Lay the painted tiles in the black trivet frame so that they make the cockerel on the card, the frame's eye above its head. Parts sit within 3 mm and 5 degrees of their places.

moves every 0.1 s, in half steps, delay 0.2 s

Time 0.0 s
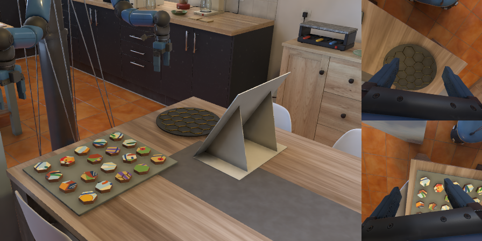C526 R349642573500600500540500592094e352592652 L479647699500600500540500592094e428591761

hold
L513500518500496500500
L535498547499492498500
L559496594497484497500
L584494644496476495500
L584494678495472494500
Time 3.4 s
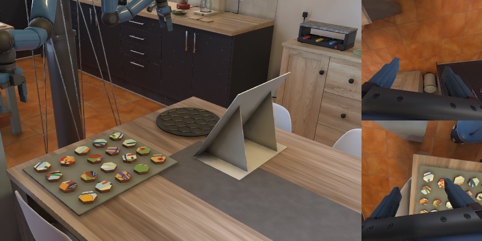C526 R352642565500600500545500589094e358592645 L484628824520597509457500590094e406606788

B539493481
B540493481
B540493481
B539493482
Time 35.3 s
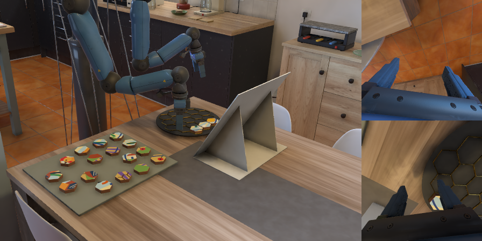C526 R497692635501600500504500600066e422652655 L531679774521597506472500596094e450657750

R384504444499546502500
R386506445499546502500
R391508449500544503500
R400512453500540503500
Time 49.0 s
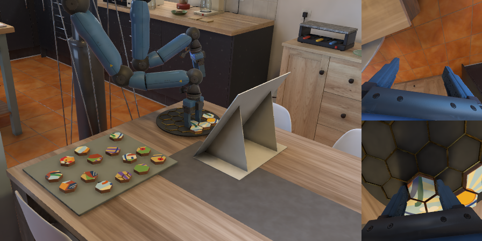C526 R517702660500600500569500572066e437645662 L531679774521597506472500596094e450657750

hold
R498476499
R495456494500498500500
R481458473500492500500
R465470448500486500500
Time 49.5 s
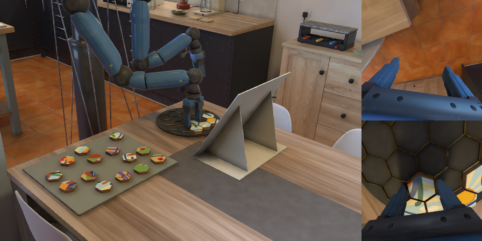C526 R517700660501600500569500572066e436645662 L531679774521597506472500596094e450657750

R449480423500480500500
R439488405499476502500
R434494396499474502500
R432498392500474500500
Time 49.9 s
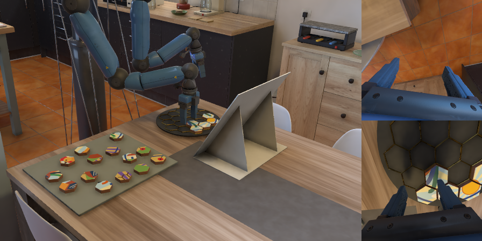C526 R510693649501600500562499579066e431648659 L531679774521597506472500596094e450657750

R429502392499474502500
R429502392499472502500
R430500391499472502500
R430500391499472502500
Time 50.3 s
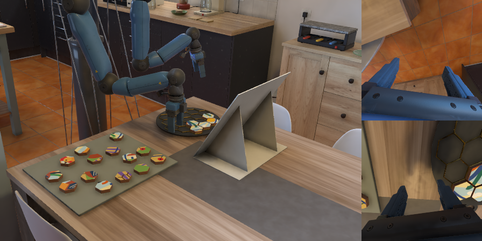C526 R495692626501600500545499589066e421651653 L531679774521597506472500596094e450657750

R430500391499472502500
R430500391497474500500
R432500392497474500500
R430502391499472502500
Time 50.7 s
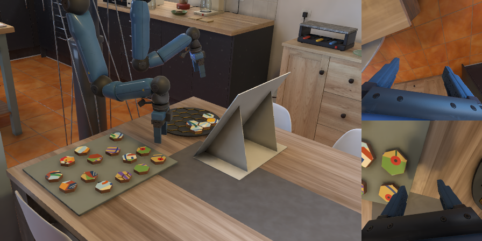C526 R479692602501600501525499597066e416652647 L531679774521597506472500596094e450657750

R430502391499472502500
R430500391499472502500
R431500389497472500500
R431500389497472500500
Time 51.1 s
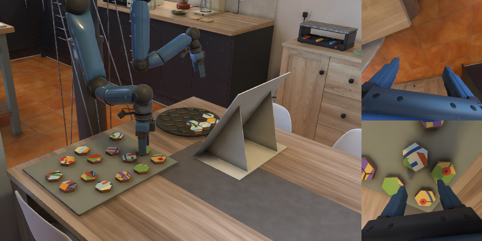C526 R464693579501600501504499600066e413651638 L531679774521597506472500596094e450657750

R430502391499474502500
R430502391499474502500
R435506397498474499500
R441510406498476499500
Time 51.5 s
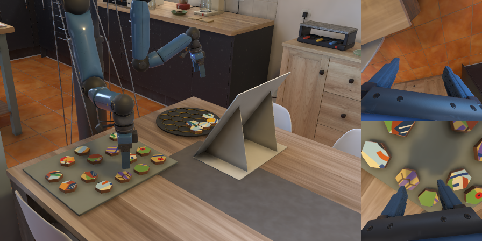C526 R449693555500600501483499599066e412646625 L531679774521597506472500596094e450657750

R455514430499482502500
R470514454499488502500
R485508476
hold
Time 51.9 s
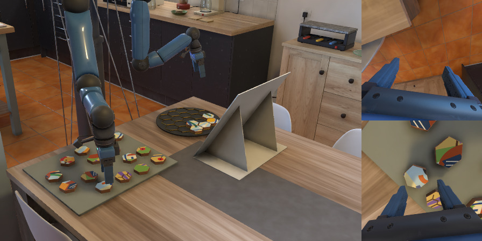C526 R436695536501600501466499594066e410638611 L531679774521597506472500596094e450657750

hold
hold
R500520503
R500536503
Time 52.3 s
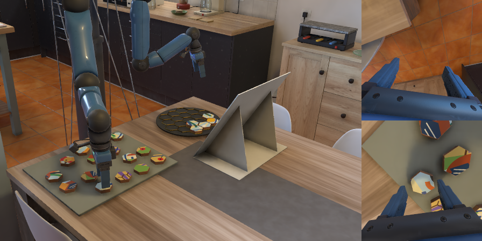C526 R434696533500600501464500593066e409636608 L531679774521597506472500596094e450657750

R500532503
R502518501498500499480
R502508501
R499504502
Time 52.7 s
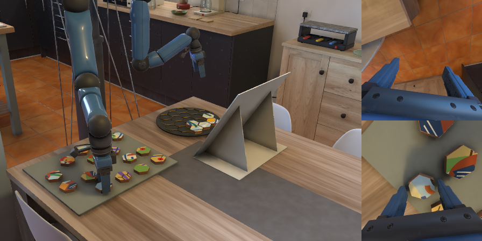C526 R434702533500600501464499593066e409636608 L531679774521597506472500596094e450657750

hold
hold
hold
hold
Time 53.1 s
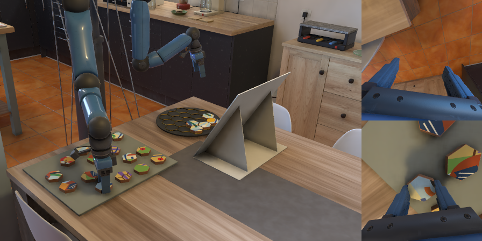C526 R434703533501600500464500593053e409636609 L531679774521597506472500596094e450657750

hold
R502478501500500500490
R505456506
R516456528
R533468553
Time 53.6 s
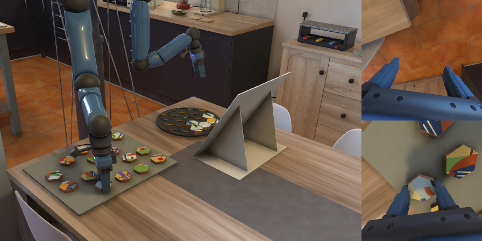C526 R435700533501600500464500593053e409637609 L531679774521597506472500596094e450657750

R547478579502502501500
R560486596
R565492606500502500500
R567492610500502500500
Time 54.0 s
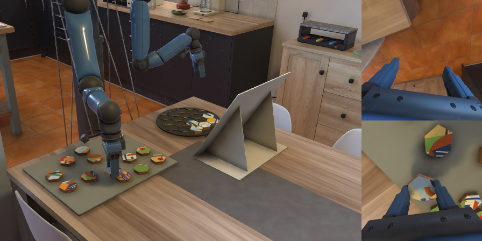C526 R443693547500600500465500594053e410642618 L531679774521597506472500596094e450657750

R567496610503502500500
R567500610503502500500
R569500611
R570500609501502498500
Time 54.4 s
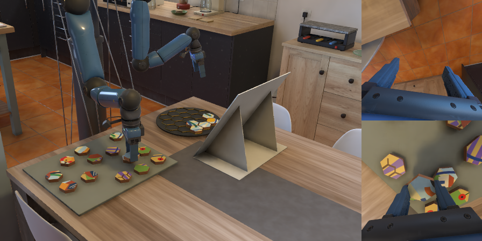C526 R457692570500600500466500594053e412649633 L531679774521597506472500596094e450657750

R568500608501504498500
R567500610
R569500611
R569500611503502500500
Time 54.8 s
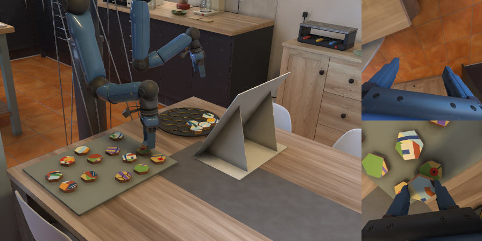C526 R472692594500600499468501595053e413652644 L531679774521597506472500596094e450657750

R570500609
R570502609501502498500
R569504611501504498500
R567506610
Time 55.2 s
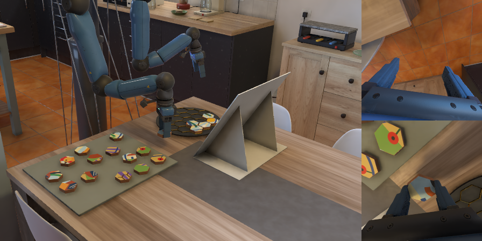C526 R487692618500600500469500595053e416653651 L531679774521597506472500596094e450657750

R565508603
R558510592500502500500
R545514570
R530516546
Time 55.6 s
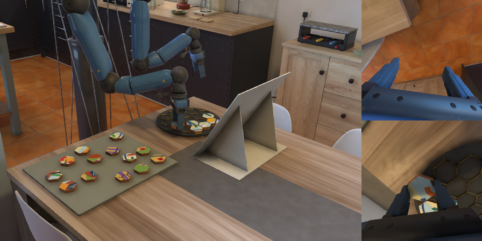C526 R501694641500600500471500596053e423651657 L531679774521597506472500596094e450657750

R516510525
hold
hold
hold
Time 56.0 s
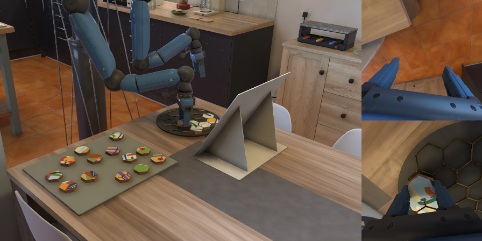C526 R506696650500600499472501596053e428649660 L531679774521597506472500596094e450657750

R501518498
R502534497
R502528497
R501516498501500498513
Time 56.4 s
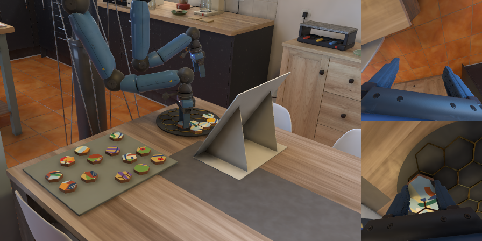C526 R506699650500600500472500596053e428650660 L531679774521597506472500596094e450657750

hold
hold
R500500500
hold
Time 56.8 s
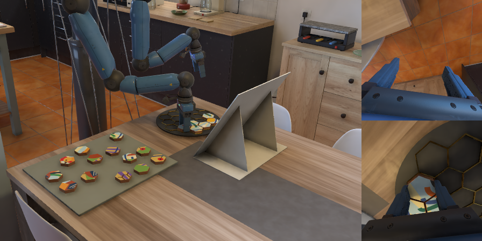C526 R507702650501600500472500596053e427650659 L531679774521597506472500596094e450657750

hold
hold
hold
R498476499
R493456492500498500500
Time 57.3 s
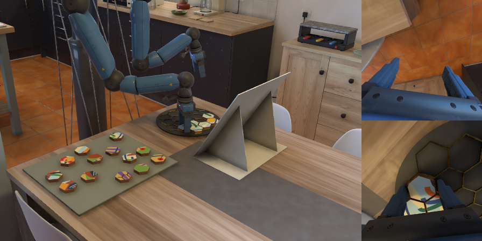C526 R507703650501600500472500596066e427650659 L531679774521597506472500596094e450657750

R480458477500494500500
R463470456499492502500
R447480434499488502500
R434488419500484500500
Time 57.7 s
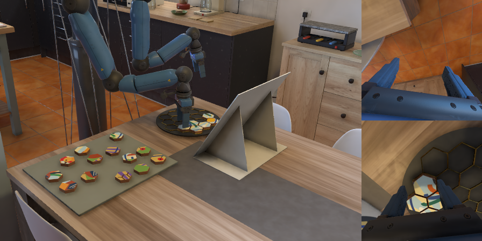C526 R504695646501600500469500595066e426650659 L531679774521597506472500596094e450657750

R427494411500482500500
R425498410500480500500
R427500408499480502500
R425500407499482502500
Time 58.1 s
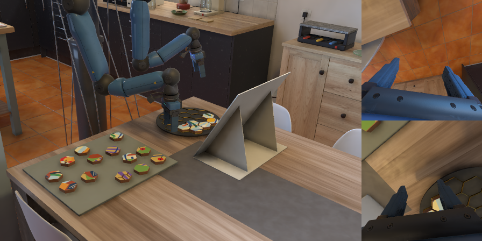C526 R489692628501600500457500591066e417653655 L531679774521597506472500596094e450657750

R425500407499482502500
R424502409499482502500
R425504407499482502500
R427504408499480502500
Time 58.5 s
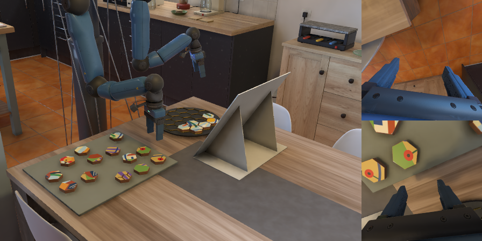C526 R473692608501600501445500583066e410655652 L531679774521597506472500596094e450657750

R430508414497482500500
R437512421497484500500
R452514441499488502500
R469514458499492502500
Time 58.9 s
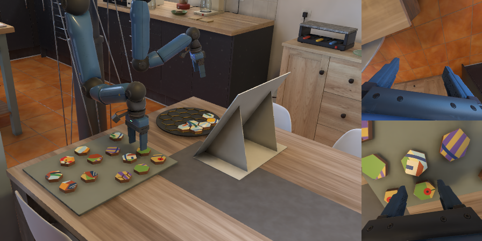C526 R457694589501600501434500575066e406655648 L531679774521597506472500596094e450657750

R486510479
hold
hold
hold
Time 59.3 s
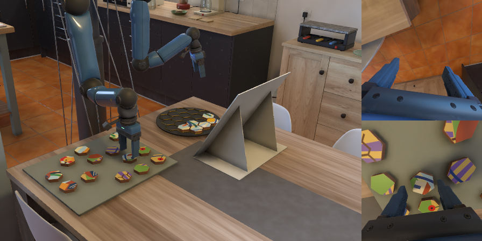C526 R451697582500600500430500572066e405654645 L531679774521597506472500596094e450657750

R499518502
R499534504
R499530504
R500518500500500500480
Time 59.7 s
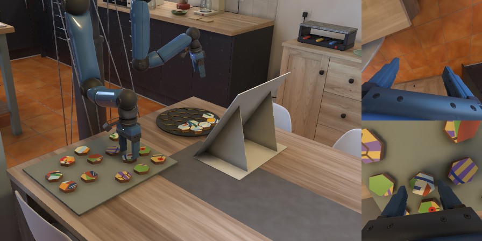C526 R451699582500600500430500572066e405654645 L531679774521597506472500596094e450657750

R500510500
hold
R500500500
hold
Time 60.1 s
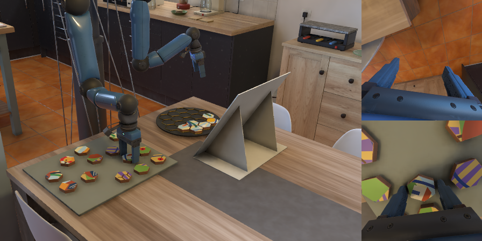C526 R451703582500600500430500572065e404654646 L531679774521597506472500596094e450657750

hold
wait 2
R502478501500500500490
R505456506500504500500
R519456527500518500500
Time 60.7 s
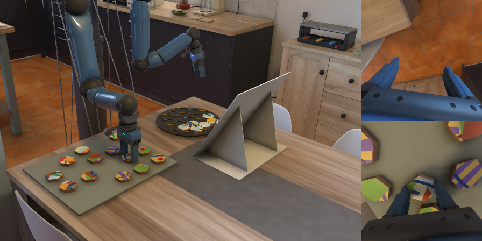C526 R451703582500600500430500572053e404654646 L531679774521597506472500596094e450657750

R535468552500532500500
R553480576500548500500
R568486592501560498500
R573490602501566498500
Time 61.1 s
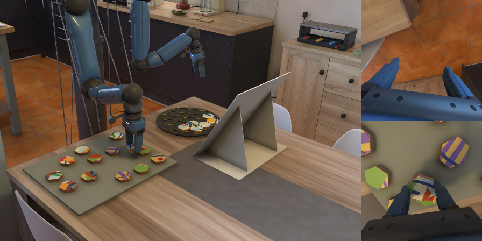C526 R457694590500600499444500583053e405655648 L531679774521597506472500596094e450657750

R575492606503570500500
R575496606503570500500
R575498606501570498500
R577500607501570498500
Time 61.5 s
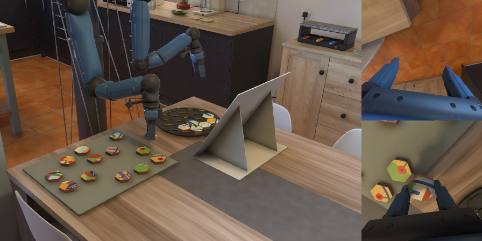C526 R473692612500600499492500600053e407655653 L531679774521597506472500596094e450657750

R577500607501570498500
R578498605501570498500
R576498604503570500500
R575500606503568500500
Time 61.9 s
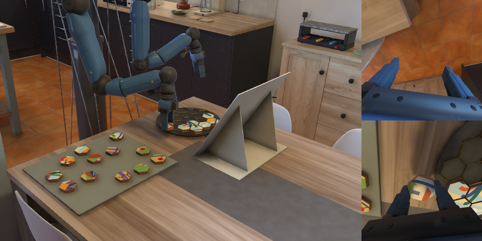C526 R489692636500600499544501590053e414654657 L531679774521597506472500596094e450657750

R577500607501568498500
R578498605501570498500
R578500605501570498500
R577502607501570498500
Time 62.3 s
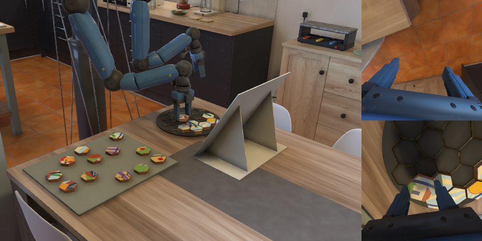C526 R506692659499600499583501556053e426650662 L531679774521597506472500596094e450657750

R575504606501570498500
R573506599501566498500
R566508588501558498500
R549512568501544498500
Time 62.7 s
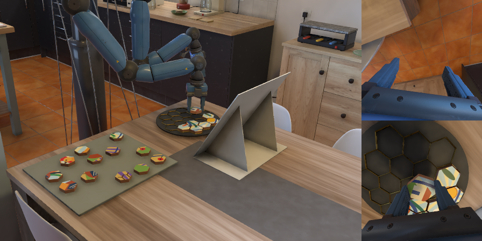C526 R523693682499600500600501506053e442642670 L531679774521597506472500596094e450657750

R533514546501530496500
R517508521501516498500
R505502504
R500500500501500498500
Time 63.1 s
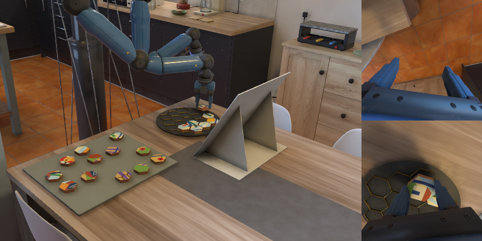C526 R532696695500600500597500477053e453631678 L531679774521597506472500596094e450657750

R500500500
hold
R500500500
R501516498
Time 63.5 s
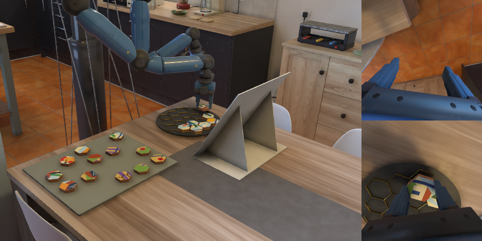C526 R532696695501600500597500476053e454631678 L531679774521597506472500596094e450657750

R504532498
R504528498
R503516500500500500513
R502506501
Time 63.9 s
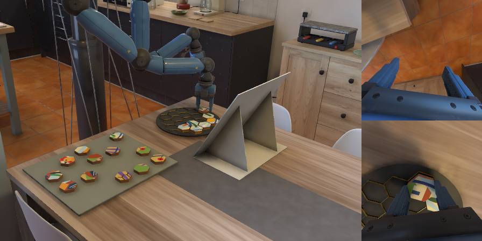C526 R533701695500600500597500476053e455629678 L531679774521597506472500596094e450657750

hold
hold
hold
hold
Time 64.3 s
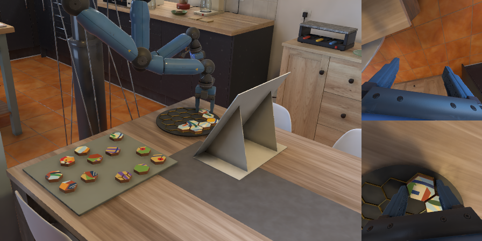C526 R533702695500600500597500476066e456628678 L531679774521597506472500596094e450657750

hold
hold
R497478498500502500500
R493458492500504500500
R481458473500512500500
